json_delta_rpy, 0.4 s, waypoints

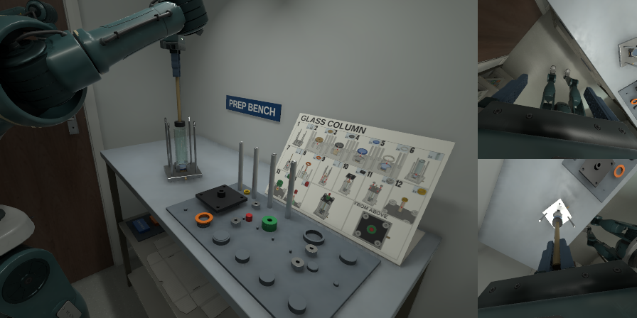R 513 -245 380, 0 0 -100, -97 -25 0, 11. L 393 137 338, 0 0 -100, 0 -100 0, 110. Base. Camera -299 -676 412, 91 22 -36, 25 -97 3

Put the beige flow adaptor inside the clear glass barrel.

{"right": {"position": {"x": -1.0, "y": -1.0, "z": -6.3}, "grip": 0.00}, "left": {"position": {"x": -0.1, "y": 0.1, "z": 0.0}}}
